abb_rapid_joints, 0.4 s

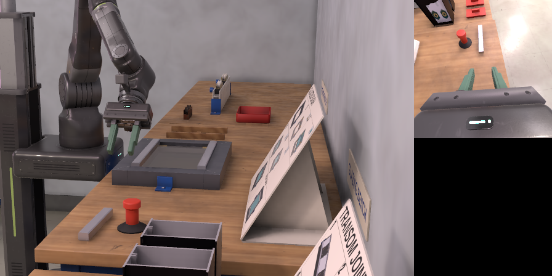R joints 57 35 86 127 -30 75, 338 -528 122, -2 -71 -70, -100 3 0, 40. Torso joints 413. Base. Camera 731 -1943 495, -13 96 -23, 99 13 1
MoveAbsJ [57.3,35.3,85.9,126.7,-30.0,74.9], vmax, fine, tool0;
g_MoveTo 39.6;
Set_torso [413.1];
Set_base [0.0,0.0,0.0];

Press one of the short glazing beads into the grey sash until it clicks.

MoveAbsJ [63.7,44.9,72.1,134.9,-28.4,62.3], vmax, fine, tool0;
Set_base [-0.1,0.0,0.0];
